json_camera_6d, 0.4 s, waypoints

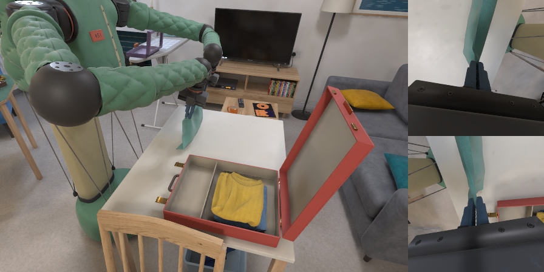R -65 -89 964, -24 73 64, 94 34 -4, 5. L -15 -204 1133, -27 80 53, -94 -35 6, 3. Base. Camera 668, 3 -82 -57
{"right": {"position": [-0.065, -0.089, 0.964], "rotation": [0.242, -0.597, 0.765, 0.941, 0.336, -0.036], "gripper": 0.005}, "left": {"position": [-0.015, -0.204, 1.133], "rotation": [-0.228, 0.483, -0.845, -0.937, -0.346, 0.055], "gripper": 0.003}, "base": [0.000, 0.000, 0.000]}

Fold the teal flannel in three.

{"right": {"position": [-0.018, -0.047, 0.977], "rotation": [0.239, -0.599, 0.764, 0.918, 0.395, 0.023], "gripper": 0.004}, "left": {"position": [0.032, -0.162, 1.147], "rotation": [-0.228, 0.484, -0.845, -0.910, -0.415, 0.008], "gripper": 0.004}, "base": [0.000, 0.000, 0.000]}
